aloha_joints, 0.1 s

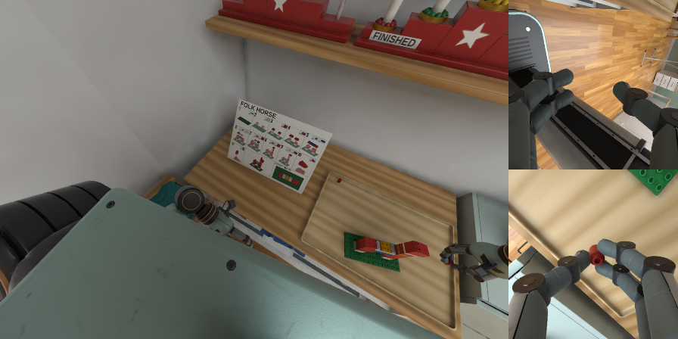R joints -6 64 93 63 -85 -44, 400 -542 111, 0 -1 -100, 69 72 0, 4, tips 0 -11 145, 12 12 147, -12 9 146. L joints -38 15 139 59 -94 103, 192 93 131, -10 -72 -68, -3 -68 73, 39, tips 0 29 146, 12 -28 147, -12 -28 147. Torso joints 780. Base. Camera 115 26 728, 50 21 -84, 39 -92 0
[-0.662, 0.254, 2.424, 1.023, -1.643, 1.795, 0.31, 0.000, 0.029, 0.146, 0.012, -0.028, 0.147, -0.012, -0.028, 0.147, -0.104, 1.116, 1.618, 1.105, -1.485, -0.766, 0.03, 0.000, -0.011, 0.145, 0.012, 0.012, 0.147, -0.012, 0.009, 0.146, 0.780, 0.000, 0.000, 0.000]

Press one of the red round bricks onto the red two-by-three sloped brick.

[-0.662, 0.254, 2.424, 1.023, -1.643, 1.796, 0.31, 0.000, 0.029, 0.146, 0.012, -0.028, 0.146, -0.012, -0.028, 0.146, -0.071, 1.159, 1.750, 1.157, -1.571, -0.964, 0.00, 0.000, -0.001, 0.141, 0.012, 0.003, 0.143, -0.012, 0.003, 0.144, 0.780, 0.000, 0.000, 0.000]
